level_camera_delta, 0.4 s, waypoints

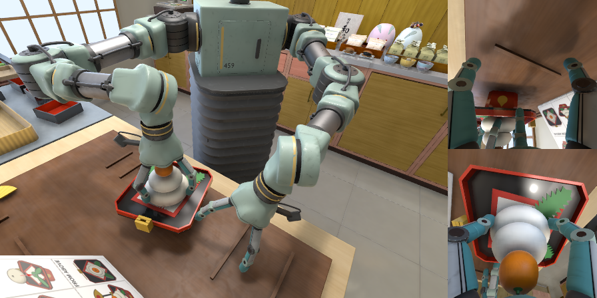R -118 410 363, 0 100 -1, 63 1 78, 96, tips 0 -58 146, 42 30 146, -54 20 146. L 35 452 273, -39 92 4, 37 19 -91, 142, tips 0 82 147, 71 -41 147, -59 -41 150. Base. Camera 515, 3 63 78, 100 -5 0

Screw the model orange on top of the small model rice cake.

R505505501501477500485t500541491i458470483m555480482 L494504502500500497501t500500500m476494490 B500500500
